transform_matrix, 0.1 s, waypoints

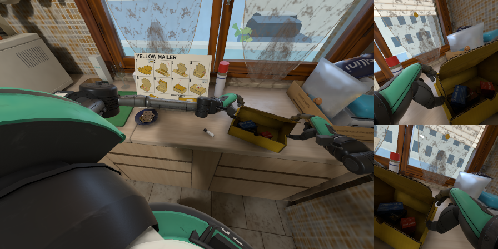R 594 -119 103, 35 48 -80, 87 15 47, 51, tips 16 13 124, 24 79 126, 6 79 126, -10 40 66, -21 39 60. L 578 103 103, 43 -43 -79, -88 1 -48, 49, tips 16 -14 124, 24 -78 125, 7 -78 125, -10 -41 66, -22 -39 60. Base. Head 34 46. Camera 83 45 500, 55 39 -74, 56 -83 -2
right matrix: -0.348 0.868 0.354 0.594 0.862 0.148 0.484 -0.119 0.368 0.474 -0.800 0.103; gripper: 0.051; thumb: 0.016 0.013 0.124; index: 0.024 0.079 0.126; middle: 0.006 0.079 0.126; ring: -0.010 0.040 0.066; little: -0.021 0.039 0.060
left matrix: -0.216 -0.876 0.430 0.578 -0.903 0.012 -0.430 0.103 0.372 -0.481 -0.794 0.103; gripper: 0.049; thumb: 0.016 -0.014 0.124; index: 0.024 -0.078 0.125; middle: 0.007 -0.078 0.125; ring: -0.010 -0.041 0.066; little: -0.022 -0.039 0.060
base: 0.000 0.000 0.000
head: 0.595 0.804

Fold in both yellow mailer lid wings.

right matrix: -0.331 0.891 0.312 0.591 0.883 0.175 0.435 -0.146 0.332 0.419 -0.845 0.144; gripper: 0.041; thumb: 0.015 0.019 0.124; index: 0.024 0.078 0.126; middle: 0.006 0.073 0.126; little: -0.021 0.039 0.059
left matrix: -0.225 -0.927 0.300 0.594 -0.942 0.129 -0.310 0.124 0.249 -0.352 -0.902 0.121; gripper: 0.033; thumb: 0.015 -0.026 0.124; middle: 0.007 -0.067 0.125; little: -0.021 -0.039 0.059
head: 0.580 0.806
